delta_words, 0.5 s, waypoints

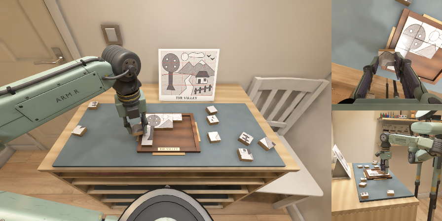R -106 382 295, -1 100 0, 94 1 33, 39. Base. Head 0 45. Camera 468, 0 70 71, 100 0 0

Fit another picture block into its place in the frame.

R right 140 down 5 away 40 cw 16 tipright 1 close 8 B500500500 E500500
